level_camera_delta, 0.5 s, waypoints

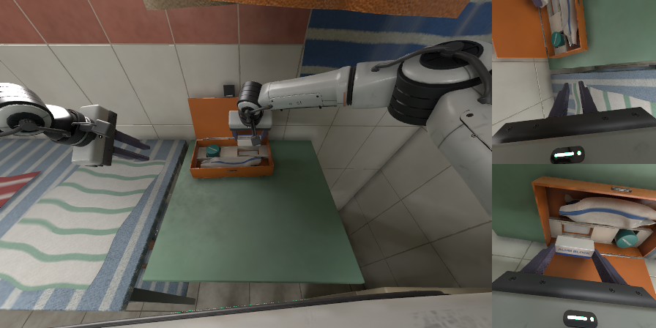R 13 417 507, 0 87 50, -100 0 -1, 92. L -315 357 359, 15 85 50, 4 50 -87, 24. Base. Head -4 49. Camera 518, 0 75 66, 100 0 0

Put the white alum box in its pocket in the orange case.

R497541503501496499497 L500500500 B500500500
